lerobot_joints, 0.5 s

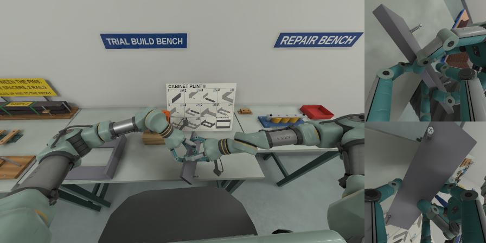R joints 83 54 -114 133 -148 26 -154, 395 -67 121, 26 74 -62, 21 58 78, 75, tips 0 -59 146, 33 21 146, -32 21 146. L joints 67 25 -79 106 -109 75 -56, 398 -59 113, -21 -59 -78, -25 -74 62, 50, tips 0 33 146, 29 -16 146, -29 -16 146. Torso joints 444. Base. Camera 107 -7 622, 70 -5 -71, -7 -100 0
{"right_j1.pos": 83.2, "right_j2.pos": 54.0, "right_j3.pos": -114.3, "right_j4.pos": 132.7, "right_j5.pos": -147.6, "right_j6.pos": 26.2, "right_j7.pos": -153.8, "right_grip.pos": 53, "right_thumb_x.pos": 0.0, "right_thumb_y.pos": -59.2, "right_thumb_z.pos": 146.1, "right_index_x.pos": 32.8, "right_index_y.pos": 21.4, "right_index_z.pos": 145.7, "right_middle_x.pos": -32.4, "right_middle_y.pos": 21.1, "right_middle_z.pos": 145.8, "left_j1.pos": 66.9, "left_j2.pos": 25.2, "left_j3.pos": -79.1, "left_j4.pos": 106.1, "left_j5.pos": -109.4, "left_j6.pos": 75.1, "left_j7.pos": -56.3, "left_grip.pos": 35, "left_thumb_x.pos": 0.0, "left_thumb_y.pos": 33.1, "left_thumb_z.pos": 146.4, "left_index_x.pos": 28.7, "left_index_y.pos": -16.5, "left_index_z.pos": 146.4, "left_middle_x.pos": -28.5, "left_middle_y.pos": -16.4, "left_middle_z.pos": 146.4, "t1.pos": 444.1, "forward.pos": 0.0, "left.pos": 0.0, "turn_left.pos": 0.0}

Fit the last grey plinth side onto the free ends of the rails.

{"right_j1.pos": 83.3, "right_j2.pos": 54.1, "right_j3.pos": -114.4, "right_j4.pos": 132.8, "right_j5.pos": -147.6, "right_j6.pos": 26.3, "right_j7.pos": -153.8, "right_grip.pos": 42, "right_thumb_x.pos": 0.0, "right_thumb_y.pos": -40.5, "right_thumb_z.pos": 145.2, "right_index_x.pos": 29.6, "right_index_y.pos": 10.0, "right_index_z.pos": 143.7, "right_middle_x.pos": -30.3, "right_middle_y.pos": 9.3, "right_middle_z.pos": 143.8, "left_j1.pos": 66.8, "left_j2.pos": 25.3, "left_j3.pos": -79.1, "left_j4.pos": 106.2, "left_j5.pos": -109.4, "left_j6.pos": 75.1, "left_j7.pos": -56.2, "left_grip.pos": 20, "left_thumb_x.pos": 0.0, "left_thumb_y.pos": 20.8, "left_thumb_z.pos": 145.7, "left_index_x.pos": 17.2, "left_index_y.pos": -10.0, "left_index_z.pos": 145.2, "left_middle_x.pos": -17.0, "left_middle_y.pos": -9.8, "left_middle_z.pos": 145.2, "t1.pos": 444.1, "forward.pos": 0.0, "left.pos": -0.1, "turn_left.pos": 0.0}
